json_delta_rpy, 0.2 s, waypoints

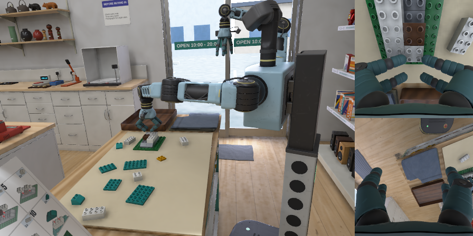R 360 -311 426, 0 0 -100, 0 100 0, 112, tips 19 -66 131, 19 66 131, -19 66 131, -19 -66 131. L 610 120 57, 0 0 -100, 94 35 0, 22, tips 19 19 109, 19 -19 109, -19 -19 109, -19 19 109. Base. Camera -171 1039 518, 52 -80 -31, -85 -53 -6

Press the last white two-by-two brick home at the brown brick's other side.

{"right": {"position": {"x": 0.1, "y": 0.3, "z": -0.1}}, "left": {"position": {"x": -4.3, "y": 8.7, "z": 4.3}, "rotation": {"roll": 0.3, "pitch": 0.0, "yaw": 0.0}, "thumb": {"thumb_x": 0.0, "thumb_y": -0.7, "thumb_z": 0.0}, "index": {"index_x": 0.0, "index_y": 1.0, "index_z": -1.0}, "middle": {"middle_x": 0.0, "middle_y": 0.8, "middle_z": -1.2}, "ring": {"ring_x": 0.0, "ring_y": -1.0, "ring_z": -1.0}}, "base": {"forward": 0.0, "left": 0.1, "turn_left": 0.0}}
